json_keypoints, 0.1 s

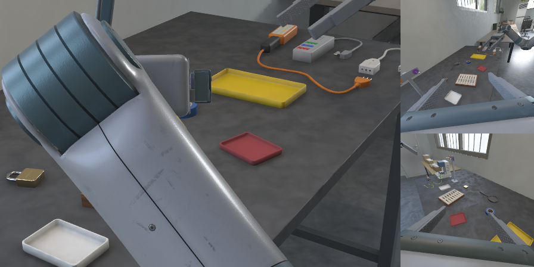R 609 -291 213, 61 61 -50, 66 -75 -11, 128. L 613 312 306, 36 -85 -39, -92 -39 2, 128. Camera 295 841 552, 38 -82 -43, -91 -41 -1
{"right": {"points": [536.0, -364.4, 272.8, 560.7, -235.7, 220.8, 657.9, -346.0, 204.4]}, "left": {"points": [570.2, 413.8, 352.4, 545.1, 282.6, 307.3, 681.1, 340.9, 304.8]}}

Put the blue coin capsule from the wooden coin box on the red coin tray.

{"right": {"points": [536.1, -364.1, 272.8, 560.7, -235.3, 220.8, 658.0, -345.7, 204.4]}, "left": {"points": [571.0, 412.2, 351.7, 546.2, 280.9, 306.7, 682.0, 339.8, 303.4]}}
